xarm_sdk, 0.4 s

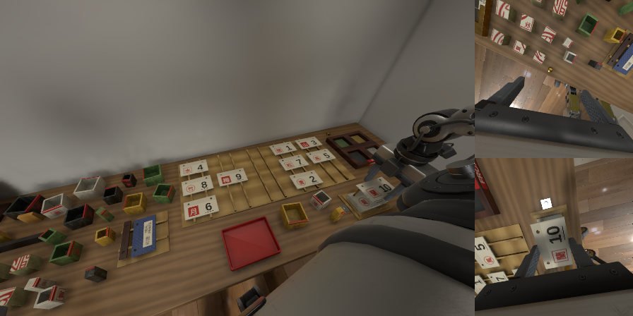R 144 -538 83, 0 0 -100, -98 22 0, 57. L 300 312 154, 0 0 -100, 0 -100 0, 110. Base. Head -31 45. Camera 110 -42 487, 60 -36 -71, -52 -86 0
right.set_servo_cartesian([143.9, -538.1, 83.3, -180.0, -0.1, -102.8])
right.set_gripper_position(443)
left.set_servo_cartesian([299.5, 312.1, 153.8, 180.0, 0.0, 0.1])
left.set_gripper_position(850)
base.move(0.0, 0.0, 0.0)
head.move(-31.1, 45.1)

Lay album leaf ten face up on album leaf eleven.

right.set_servo_cartesian([144.0, -538.0, 77.8, -180.0, -0.1, -102.8])
right.set_gripper_position(420)
